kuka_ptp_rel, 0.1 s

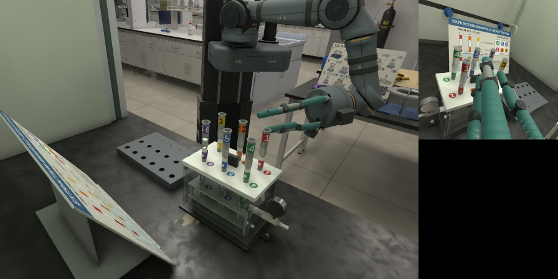R joints 18 -61 75 83 -100 120 61, 564 -63 255, 20 -98 -7, -48 -16 86, 34. Torso joints 864. Camera 1062 -300 485, -86 17 -48, 17 98 5

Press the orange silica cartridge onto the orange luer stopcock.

PTP_REL {A1 -1.95, A2 0.75, A3 -1.84, A4 0.29, A5 -0.25, A6 1.96, A7 -2.24}
GRIP(70.1)
